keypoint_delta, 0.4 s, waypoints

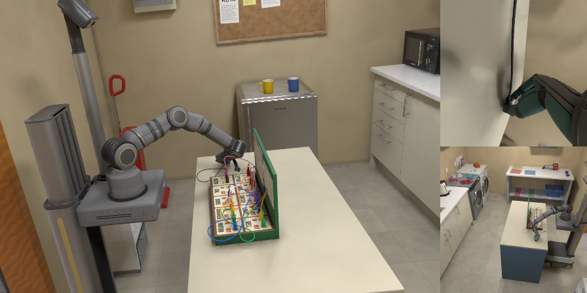R -42 746 1659, 22 64 73, -96 0 29, 3, tips 12 28 105, 13 51 107, 5 37 63. Base. Camera 756, -3 37 93, 100 9 0

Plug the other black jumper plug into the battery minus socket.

R501501500495501501504501499t502517493i503481492m500500495 B500500500
